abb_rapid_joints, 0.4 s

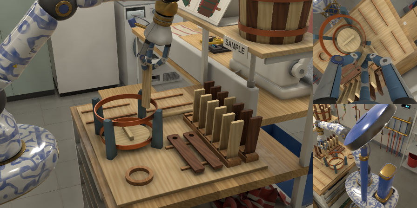R joints 15 37 26 63 -1 94 -13, 554 50 1139, -22 21 -95, 92 38 -12, 6, tips 0 -19 147, 6 3 145, -6 3 145. Torso joints 573. Base. Camera 171 -1031 1565, 31 84 -44, 93 -36 -2
MoveAbsJ [14.9,37.0,26.3,63.2,-1.4,93.8,-13.5], vmax, fine, tool0;
g_MoveTo 5.7;
Set_thumb [0.0,-18.6,146.6];
Set_index [6.1,3.4,145.2];
Set_middle [-6.1,3.3,145.0];
Set_torso [573.2];
Set_base [0.0,0.0,0.0];

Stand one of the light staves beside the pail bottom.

MoveAbsJ [16.5,38.0,26.5,70.3,-1.8,86.4,-14.7], vmax, fine, tool0;
g_MoveTo 0.0;
Set_thumb [0.0,1.4,136.6];
Set_index [-3.0,-10.5,136.3];
Set_middle [2.0,-10.6,137.0];
Set_base [0.0,0.1,0.0];
